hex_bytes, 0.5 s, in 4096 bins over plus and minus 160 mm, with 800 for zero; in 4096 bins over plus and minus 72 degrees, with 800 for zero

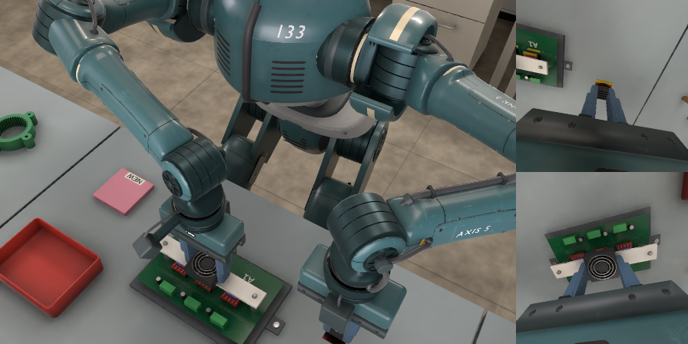R -78 662 406, 0 100 -1, -84 0 55, 49. L 103 619 287, 0 100 0, 84 0 -54, 17. Base. Camera 733, 0 75 67, 100 0 0

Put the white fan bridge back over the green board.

8027FB8AE800800800A49800800800800800800FFF800800800
